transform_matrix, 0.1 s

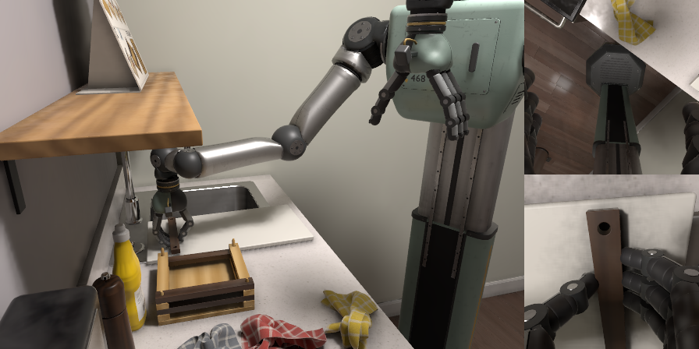R 578 -503 949, 1 0 -100, 88 -48 0, 18, tips 0 -20 145, 23 16 146, 0 15 147, -23 15 147. L 406 63 1327, 0 0 -100, 0 -100 0, 126, tips 0 76 145, 23 -74 147, 0 -74 147, -23 -74 147. Base. Camera 1057 343 1465, -66 -67 -33, -71 70 -1
right matrix: 0.481 0.876 0.005 0.578 0.876 -0.481 0.001 -0.503 0.003 0.004 -1.000 0.949; gripper: 0.018; thumb: 0.000 -0.020 0.145; index: 0.023 0.016 0.146; middle: 0.000 0.015 0.147; ring: -0.023 0.015 0.147
left matrix: 1.000 0.001 -0.002 0.406 0.001 -1.000 0.002 0.063 -0.002 -0.002 -1.000 1.327; gripper: 0.126; thumb: 0.000 0.076 0.145; index: 0.023 -0.074 0.147; middle: 0.000 -0.074 0.147; ring: -0.023 -0.074 0.147
base: 0.000 0.000 0.000

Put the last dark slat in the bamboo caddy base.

right matrix: 0.482 0.876 0.005 0.577 0.876 -0.482 0.000 -0.504 0.002 0.004 -1.000 0.959; gripper: 0.003; thumb: 0.000 0.008 0.132; index: 0.023 0.002 0.141; middle: 0.000 0.000 0.140; ring: -0.023 0.000 0.140
left matrix: 1.000 0.001 -0.001 0.406 0.001 -1.000 0.001 0.063 -0.001 -0.001 -1.000 1.327
